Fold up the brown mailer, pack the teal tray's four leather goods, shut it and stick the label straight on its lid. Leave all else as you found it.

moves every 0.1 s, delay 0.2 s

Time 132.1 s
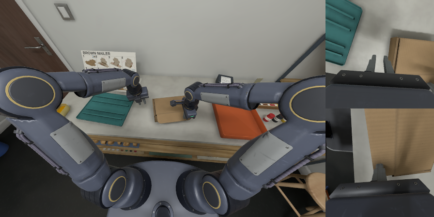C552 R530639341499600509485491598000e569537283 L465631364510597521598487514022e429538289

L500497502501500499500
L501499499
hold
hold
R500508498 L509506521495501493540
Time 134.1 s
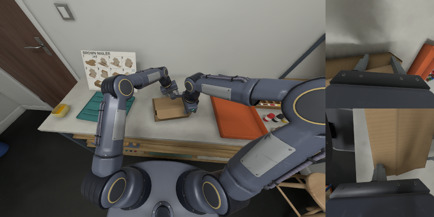C552 R530630344499600503485497599002e569537282 L518649392542591503590458514064e455569328

R498496509499500500540
R498500505500500500540
R500505502501500500540
R500508500501500500540
R500508499500500500529
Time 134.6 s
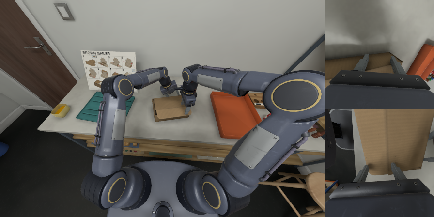C552 R529628349501600496485504599074e567540290 L518649392542591503590458514064e455569327

R499505499
R500502499
hold
hold
hold
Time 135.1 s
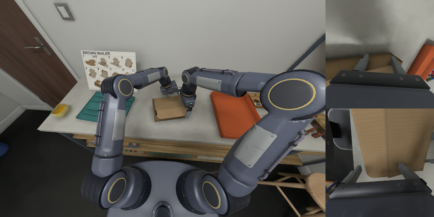C552 R529631349501600496485504599110e566541291 L518649392542591503590458514064e455569327

R499503505502499500500 L498498499500499500500
R498507511505499501500 L497498499500498500500
R498508513511499502500
R498505511515500502500
R497501512515500502500
R496500516512500502500
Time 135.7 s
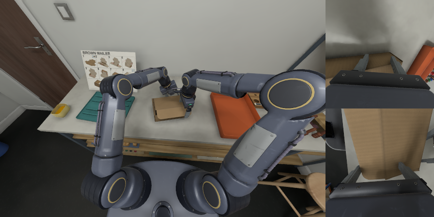C552 R529634353499600506484494599110e567541291 L517648393542591504589458516064e454569327

R496500520508500502500
R496501521506500501488
R496501519
R497500517503500500476
R497499515501500500500 L501500496
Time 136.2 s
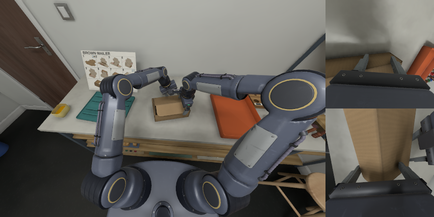C552 R527635361497598520484479597110e566540290 L517648393542591504589458516064e454569327

R498498513498500500470
R498500510494500499500
R499503507493500499468
R499507501497500500500
R501512493499500500500
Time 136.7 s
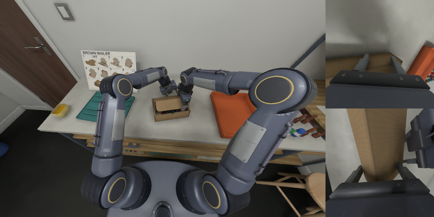C552 R526634368497598517484483597092e564543296 L517648393542591504589458516064e454569327

R501510491502500500500
R501510489502500500500
R501509489
R501508490
R501506493
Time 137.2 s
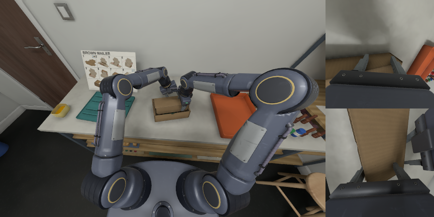C552 R526639366497598520484480597080e565543296 L517649392542591504589458516064e454569327

hold
hold
hold
R501502492488501498500
R501503488479501497500
